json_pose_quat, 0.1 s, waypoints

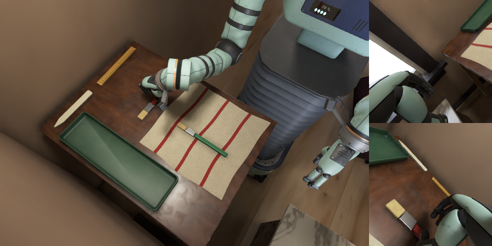R 455 -349 39, 0 1 -100, 1 -100 -1, 15, tips 14 20 91, 14 59 91, 5 36 62. L 430 144 131, 0 0 -100, -100 -1 0, 42, tips 13 -12 104, 18 -66 105, 4 -67 105. Base. Camera 742 -34 703, -37 -24 -90, -58 82 2
{"right": {"position": [0.455, -0.349, 0.039], "rotation": [0.003, -1.000, -0.005, 0.001], "gripper": 0.015, "thumb": [0.014, 0.020, 0.091], "index": [0.014, 0.059, 0.091], "middle": [0.005, 0.036, 0.062]}, "left": {"position": [0.430, 0.144, 0.131], "rotation": [0.000, -0.711, 0.703, -0.001], "gripper": 0.042, "thumb": [0.013, -0.012, 0.104], "index": [0.018, -0.066, 0.105], "middle": [0.004, -0.067, 0.105]}, "base": [0.000, 0.000, 0.000]}

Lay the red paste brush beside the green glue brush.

{"right": {"position": [0.455, -0.349, 0.019], "rotation": [-0.002, -1.000, -0.010, 0.003], "thumb": [0.015, 0.020, 0.091], "index": [0.013, 0.059, 0.092]}, "left": {"rotation": [0.000, -0.707, 0.707, 0.000], "thumb": [0.013, -0.012, 0.105], "index": [0.018, -0.067, 0.106]}, "base": [0.000, 0.001, 0.000]}
